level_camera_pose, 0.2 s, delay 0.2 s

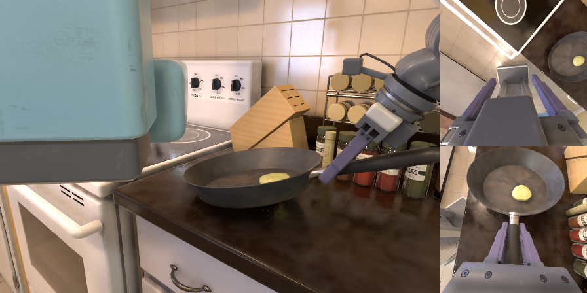R 186 174 442, -39 84 38, 66 -3 75, 25. L -282 -75 551, 0 100 0, 100 0 10, 80. Camera 1176, 0 28 96, 100 0 0
R546543361461584538566497575025 L430481388500600500600500510080

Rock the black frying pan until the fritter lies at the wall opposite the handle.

R542531364474592530565493575000
